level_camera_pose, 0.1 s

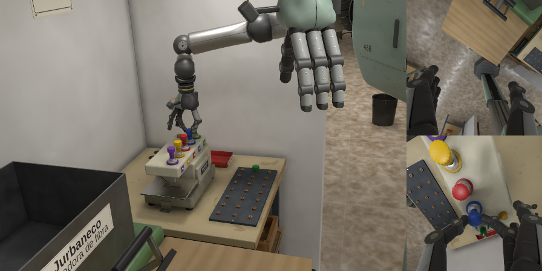R -94 569 1485, -2 100 1, -79 -2 62, 19, tips 0 -19 144, 23 78 145, 0 18 146, -23 77 145. L 139 179 624, 0 100 0, -16 0 99, 126, tips 0 76 145, 23 -74 147, 0 -74 147, -23 -74 147. Base. Camera 803, -3 37 93, 100 7 0
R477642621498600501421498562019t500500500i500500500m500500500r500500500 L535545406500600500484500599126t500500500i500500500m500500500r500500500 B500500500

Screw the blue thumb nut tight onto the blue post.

R477642621499600501421498562005t500501500m500499500
